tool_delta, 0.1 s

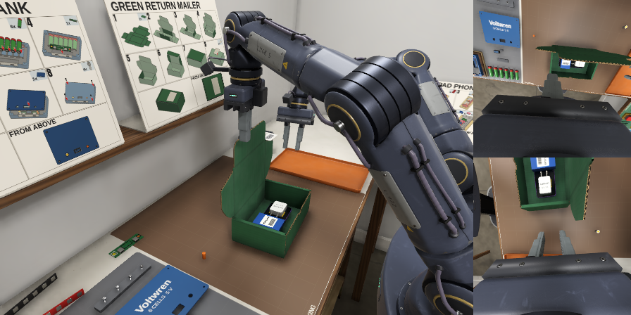R 179 422 930, -11 95 -31, -89 4 45, 30. L 20 276 662, 0 100 0, 45 0 89, 0. Base. Camera 593, 0 45 89, 100 0 0

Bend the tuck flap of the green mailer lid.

R501553491501506500500 L526539498500500500501 B500500500
